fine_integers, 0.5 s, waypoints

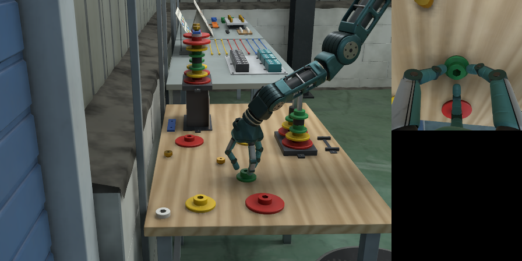R 492 241 41, -1 1 -100, -100 7 1, 46, tips 0 -32 152, 27 15 152, -27 16 152. Base. Camera 313 1556 650, 24 -91 -35, -97 -25 -1
49241,24076,4106,21362,-23009,-172,4569,0,-3161,15218,2657,1534,15232,-2698,1558,15198,0,0,0

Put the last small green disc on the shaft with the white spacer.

49237,24064,2673,21363,-23022,-163,2206,0,-2458,15219,1995,1133,15247,-2058,1219,15221,8,-1,0
